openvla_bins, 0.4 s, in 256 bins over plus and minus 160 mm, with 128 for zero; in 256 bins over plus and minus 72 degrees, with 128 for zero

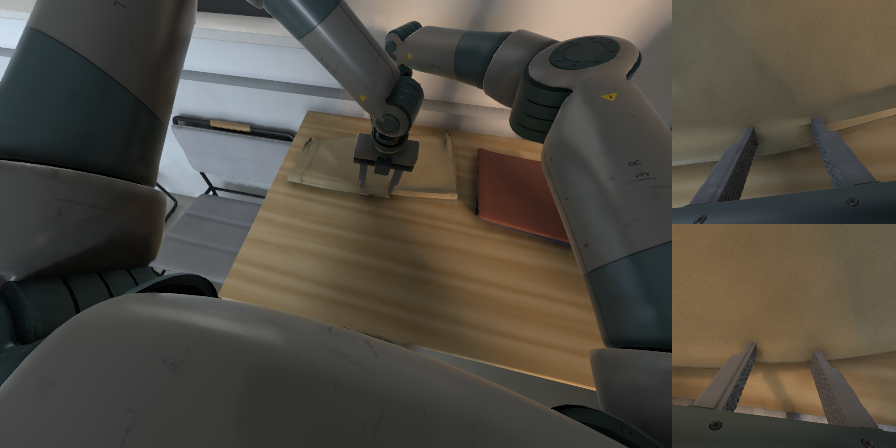R 162 -298 739, 4 39 92, -98 -18 11, 66. L 112 -107 614, 4 33 94, 98 19 -11, 66. Base. Camera 501, 0 -51 -86

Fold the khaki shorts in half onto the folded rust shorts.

128 129 133 128 128 128 131 128 129 129 128 128 128 132 128 128 128
